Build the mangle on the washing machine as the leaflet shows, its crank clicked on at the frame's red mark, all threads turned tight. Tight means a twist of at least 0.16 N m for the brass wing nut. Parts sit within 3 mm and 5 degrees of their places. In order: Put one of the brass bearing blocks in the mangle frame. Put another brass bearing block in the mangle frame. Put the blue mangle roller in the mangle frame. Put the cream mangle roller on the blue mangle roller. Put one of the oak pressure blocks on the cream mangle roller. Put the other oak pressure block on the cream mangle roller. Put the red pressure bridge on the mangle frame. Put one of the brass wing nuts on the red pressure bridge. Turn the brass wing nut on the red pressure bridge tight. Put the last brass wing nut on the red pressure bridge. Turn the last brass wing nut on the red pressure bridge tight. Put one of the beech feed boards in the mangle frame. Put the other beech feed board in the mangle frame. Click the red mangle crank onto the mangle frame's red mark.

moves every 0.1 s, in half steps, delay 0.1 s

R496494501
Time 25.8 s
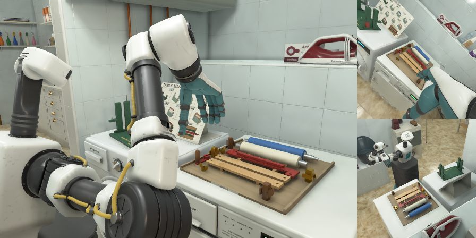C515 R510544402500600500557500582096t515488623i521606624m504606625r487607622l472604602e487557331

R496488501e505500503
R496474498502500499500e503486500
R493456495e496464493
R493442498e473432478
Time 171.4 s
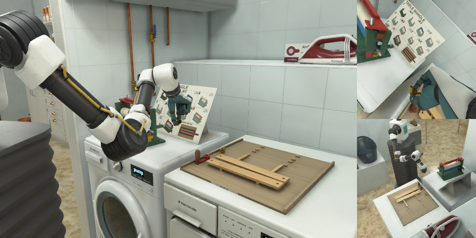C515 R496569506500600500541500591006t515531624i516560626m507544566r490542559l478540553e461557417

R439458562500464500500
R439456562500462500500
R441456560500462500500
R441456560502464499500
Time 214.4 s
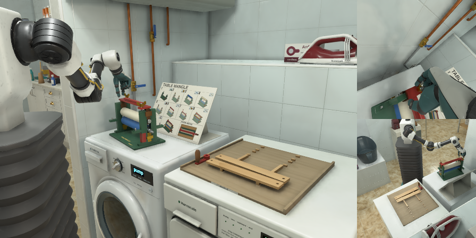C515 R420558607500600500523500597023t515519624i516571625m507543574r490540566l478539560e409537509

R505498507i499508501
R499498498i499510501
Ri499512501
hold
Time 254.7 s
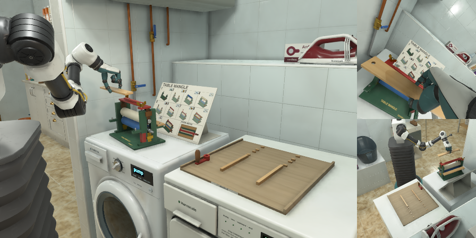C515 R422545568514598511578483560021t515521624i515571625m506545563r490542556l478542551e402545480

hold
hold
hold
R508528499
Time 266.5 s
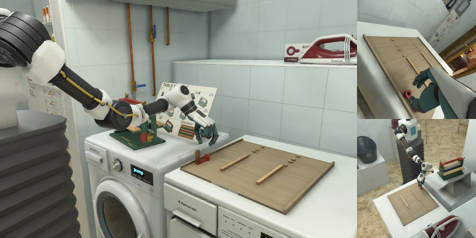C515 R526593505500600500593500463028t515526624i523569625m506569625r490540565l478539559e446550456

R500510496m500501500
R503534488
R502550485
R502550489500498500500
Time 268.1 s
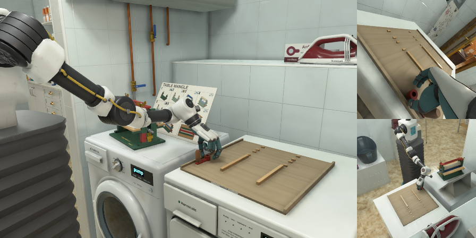C515 R529606502500600501589500455036t513521625i523571625m506571626r490540566l478539560e449546458

Rt504504500
R497510498t504503500
hold
Rt504502500
R498498496498502499500t504502500
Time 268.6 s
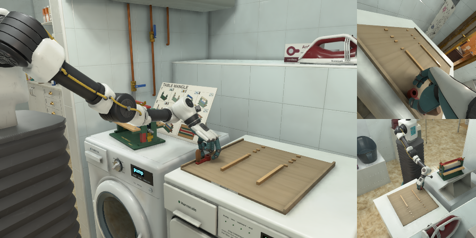C515 R529606502500600501588500452033t514523624i523571625m506571625r490540566l478539560e449545459

R500478496498508499500t504502500
R504456498498512499500t503501500
R503442499501512498500t499499500
R500440496501512498500t498498500
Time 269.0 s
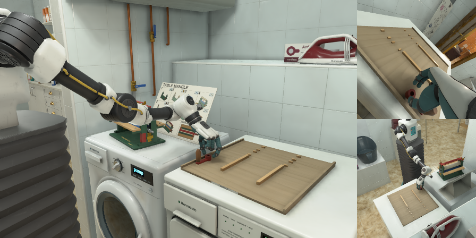C515 R530603502500600500585500448032t518525624i523571625m506571626r490540566l478539560e450544460

R500444496500512500500t497498500
R502454497500508500500
hold
hold
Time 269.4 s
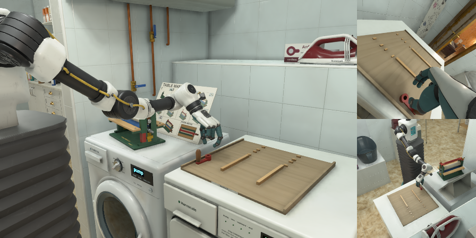C515 R531592501500600501581500441034t515523624i523571625m506571625r490540566l478539560e451542460

R497496501
hold
R496500500
R497514498e502516501
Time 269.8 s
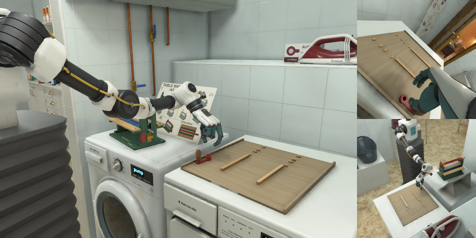C515 R531591501500600501581500441034t515523624i523571625m506571625r490540566l478539560e451542460

R497530498e502532501
R497536498e503542502
R497520501e503532502
Re503514502
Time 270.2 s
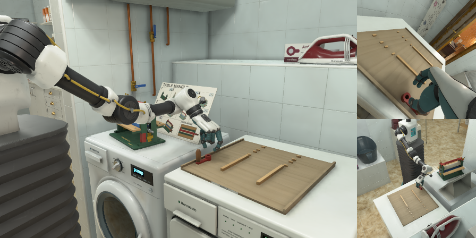C515 R531597501500600500581500441034t515523624i523571625m506571625r490540566l478539560e451548460

hold
hold
hold
hold
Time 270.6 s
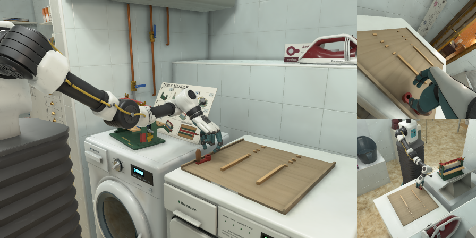C515 R531598501500600500581500441034t515523624i523571625m506571625r490540566l478539560e451550460

R491512504500498500500
R484524507500494500500
R484530504
R492526502500496500500
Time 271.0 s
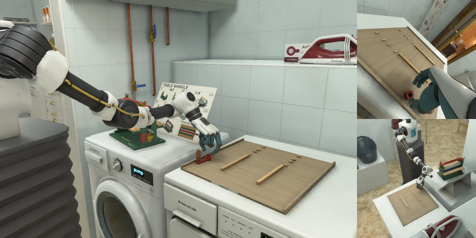C515 R530601502500600501581500442034t515523624i523571625m506571625r490540566l478539560e450551460

R496522500
R498512499
R503504495
R508502491
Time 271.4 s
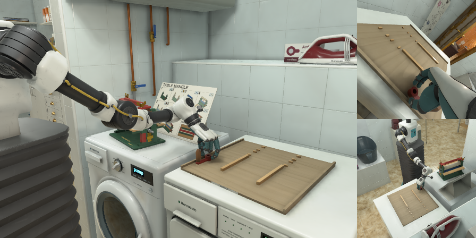C515 R529606503500600500583500444034t514522624i523571625m506571625r490540566l478539560e449551461

R513502485t501501500
R516502484
R509504489498506499500t501504500
R499500497498510499500
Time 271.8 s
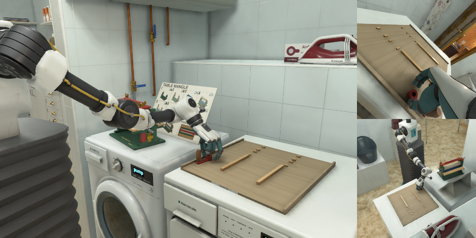C515 R531607500499600500583501444036t515521624i523571625m506571625r490540566l478539560e451550460

R494500503498512499500
R491502504501510498500
R492498502501506498500t500499500
hold
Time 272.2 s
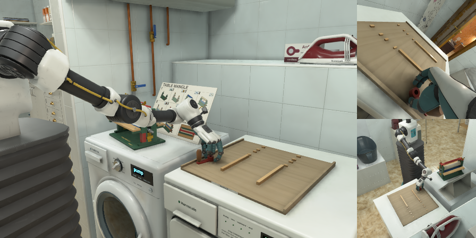C515 R532608501500600500578500438033t515523624i523571625m506571625r490540566l478539560e452546462

hold
hold
Rt500505500i500496500m500495500
hold
Rt500505500i500496500m500494500
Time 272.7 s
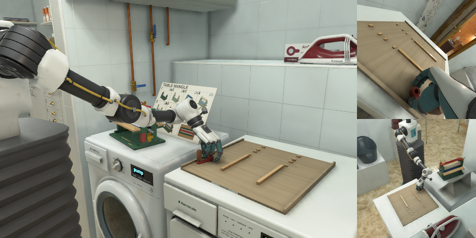C515 R531608501500600500578500437032t515523624i523570625m506570626r490540566l478539560e452546463

Rt500504500i500496500m500494500
Rt500504500i500496500m500494500
Rt499500500i500496500m500499500
Ri500496500m500500499
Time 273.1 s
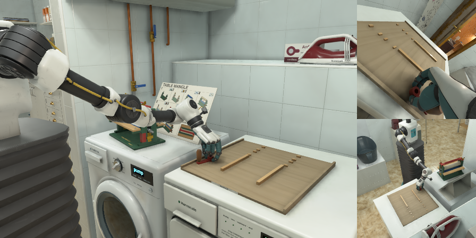C515 R531608501500600500578500437021t516528625i523565625m506564626r490540566l478539560e452546463

Ri500496500
Ri500498500
Rt501511498i500497499m500495499r500500499l501500499
Rt502517495i499495498m500492497r500500497l501500497
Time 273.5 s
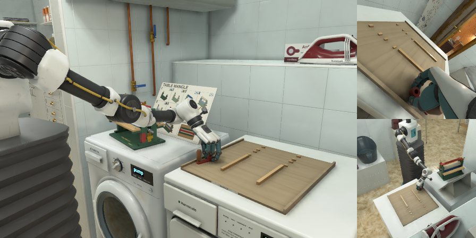C515 R531608501500600500578500437021t515527625i524561626m506564625r490540566l478539560e452546463

Rt502514496
R497486498t501515496i499494498m499492497r500500497l501500497
R498466499t501517495i499492497m499491496r500500497l501500497
R498442499r500500497
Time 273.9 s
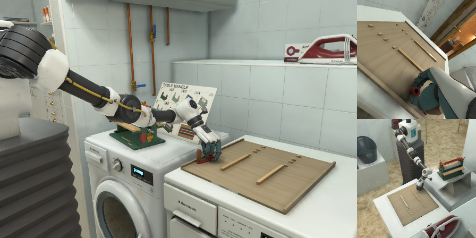C515 R531608501500600500578500437018t516530624i524561625m506563625r490540563l479539557e452547462

R496422500r500500497l500500498
R489416503505496499500t501519494i498492498m500490496r500500497l500500498
R480424507514488496500t502522492i498491497m500489495l500500498
R469448510519482495500t502524491i498489496m500488494r500501498l500501498
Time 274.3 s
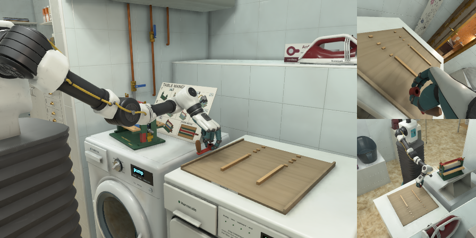C515 R531594501501600502578500438017t515530624i524561625m506563625r490540560l479539554e451549461

R464474514524478495500
R462490517526476494500r499501498l500501499
R462496517527476493500r499501499l500501499
R463496516527476493500
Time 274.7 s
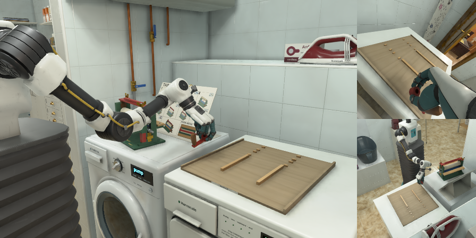C515 R524587505503598519587507452016t515531624i524561625m506563625r490541557l479540552e445560453

R463496516527476493500
R463496516527476493500r500502499l500501499
R463498516526474494500
R463498516526476494500
